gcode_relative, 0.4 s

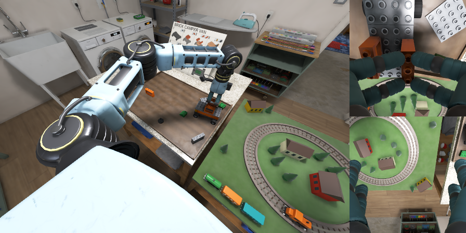R 546 -166 1301, 0 0 -100, 0 100 0, 112, tips 19 -66 131, 19 66 131, -19 66 131, -19 -66 131. L 560 170 982, 1 0 -100, 97 22 1, 6, tips 19 11 108, 19 -11 108, -19 -11 108, -19 11 108. Base. Head 40 53. Camera 112 48 1409, 46 39 -80, 64 -76 0

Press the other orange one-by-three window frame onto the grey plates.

T2 G91 G1 X-0.3 Y0.2 Z-1.5 A0.0 B0.0 C0.0 S0.0
